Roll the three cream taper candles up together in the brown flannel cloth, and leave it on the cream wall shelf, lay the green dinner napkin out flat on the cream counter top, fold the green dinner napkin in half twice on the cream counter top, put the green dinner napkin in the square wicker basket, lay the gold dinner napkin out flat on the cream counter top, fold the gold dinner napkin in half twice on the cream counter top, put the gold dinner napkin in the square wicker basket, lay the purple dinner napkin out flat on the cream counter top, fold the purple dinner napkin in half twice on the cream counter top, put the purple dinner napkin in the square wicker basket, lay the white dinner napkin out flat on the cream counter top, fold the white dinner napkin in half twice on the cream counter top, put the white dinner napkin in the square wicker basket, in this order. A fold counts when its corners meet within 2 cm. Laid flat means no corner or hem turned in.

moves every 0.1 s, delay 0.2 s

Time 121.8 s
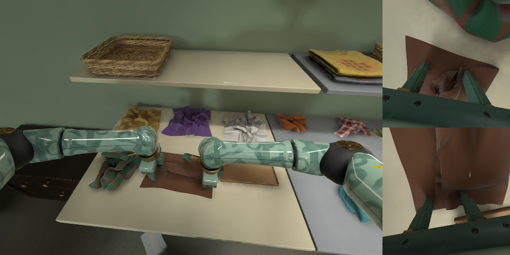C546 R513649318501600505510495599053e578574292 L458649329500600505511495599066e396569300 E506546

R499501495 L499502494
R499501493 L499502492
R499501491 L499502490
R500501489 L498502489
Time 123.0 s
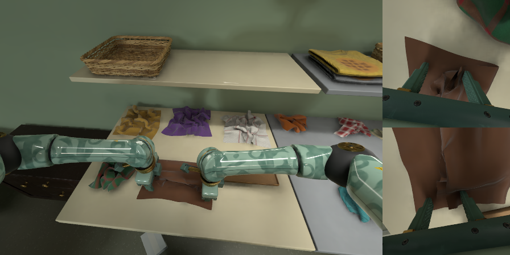C546 R512649307500600505511495599053e580575291 L457649317500600505511495599066e392570297 E506546

R500501485 L498503484
R499501486 L498503485
R499501488 L498503485
R499501489 L498503487
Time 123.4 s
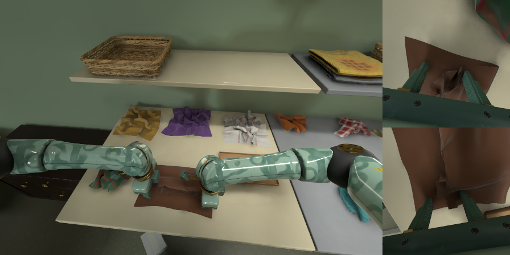C546 R511649301500600505511495599053e580575290 L457649311500600505511495599066e390570295 E506546

R500501490 L498503489
R500501491 L498503491
R500501494 L499503493
R499501496 L499503495
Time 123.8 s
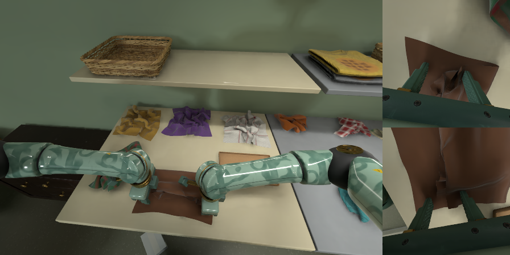C546 R511649296500600505511495599053e580576290 L456649306500600505511495599066e389571294 E506546

hold
hold
L499503498
hold
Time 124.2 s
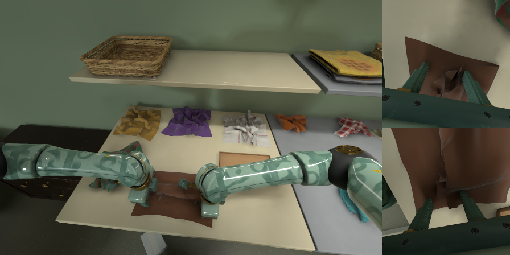C546 R511649295501600505511495599053e580576290 L456649304500600505511495599066e388571293 E506546

L499502498500500500500
R500500499498500500500 L499501498498500500500
R500498499495500501490 L499499499496500500490
R500498500496500501490 L500498500497500500500
R501499500499500500489 L500498501499500500480
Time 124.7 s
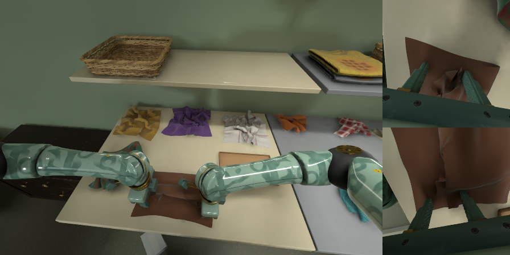C546 R511649294500600502510498599053e580576290 L456649303500600502511498599066e388571293 E506546

L500499501
R500499500500500500487 L500500501500500500489
R500500501 L501500502
R500500501500500500491 L501500502500500500489
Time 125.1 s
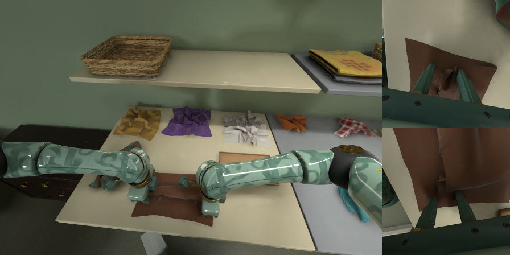C546 R511648294500600500510500599027e580576290 L456649304500600500511500599033e388570294 E506546

hold
R500500500500500500491 L500500501500500500490
hold
R500500500 L500500501500500500497
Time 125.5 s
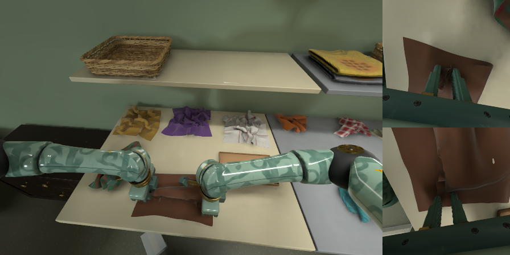C546 R511648295500600500510500599009e580576290 L456649305500600500511500599012e389570294 E506546

R500500500500500500491 L500500500500500500494
hold
hold
L500500500
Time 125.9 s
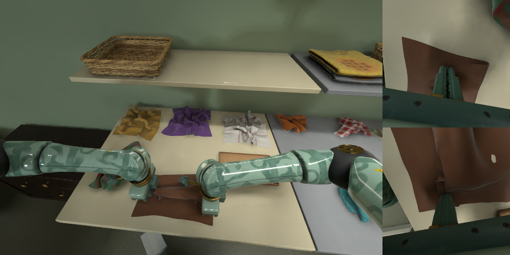C546 R511649295500600500510500599000e580576290 L456649305500600500511500599003e389570294 E506546

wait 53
R500497500 L500498500
R500493501 L500494500
R500489502 L500490501
R501487502 L500486502
